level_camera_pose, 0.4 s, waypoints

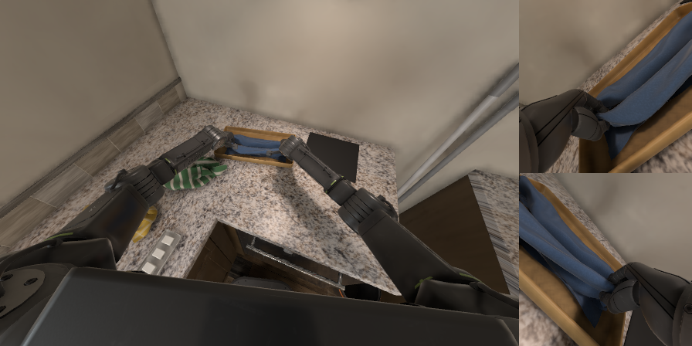R 108 599 533, 1 99 12, 7 -12 99, 0, tips 15 44 100, 20 52 107, 4 47 105, -10 41 102, -23 43 92. L -136 598 577, 1 99 11, -18 11 -98, 0, tips 11 -45 100, 20 -51 106, 2 -52 107, -11 -42 102, -23 -44 91. Base. Head 6 54. Camera 1541, 0 81 58, 100 0 0
R527650383501599512507488599000t500500500i500500500m500500500r500500500l500500500 L466650394501599511482511402000t500500500i500500500m500500500r500500500l500500500 B500500500 E500500

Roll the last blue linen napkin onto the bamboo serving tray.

Rt502520488i496476490m501490495l500501500 Lt506479487i496522490m502514494
